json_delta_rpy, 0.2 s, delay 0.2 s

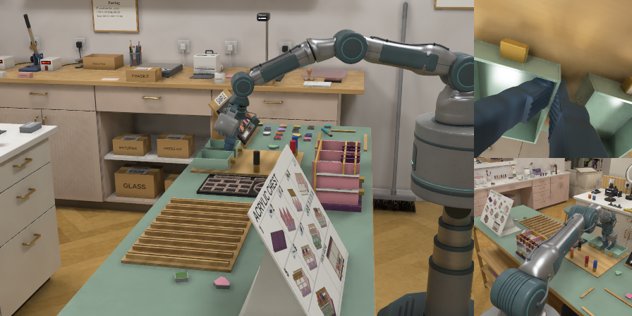R 782 301 889, 21 4 -98, -15 99 0, 2. Base. Camera 72 2250 1522, 31 -90 -30, -95 -33 -1

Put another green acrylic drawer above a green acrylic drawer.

{"arm": {"position": {"x": -22.5, "y": 2.0, "z": 33.2}, "grip": 0.00}}
